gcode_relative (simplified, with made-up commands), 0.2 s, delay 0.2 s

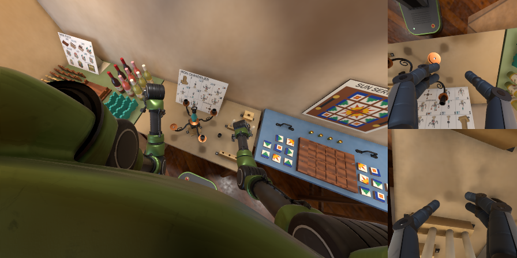R 544 -160 875, -3 7 -100, -35 93 8, 48, tips 0 -33 145, 12 32 146, -12 32 147. L 402 399 1142, -1 -4 -100, 21 98 -4, 48, tips 0 33 145, 12 -32 146, -12 -32 147. Base. Camera 89 24 1828, 39 16 -91, 38 -92 0

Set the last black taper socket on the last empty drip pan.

T1 G91 G1 X0.1 Y-2.5 Z-0.5 A0.1 B0.0 C0.0 S47.9
T2 G91 G1 X0.1 Y-3.3 Z1.1 A0.2 B0.0 C0.0 S48.2
M100 (base) 0.0 21.2 0.0
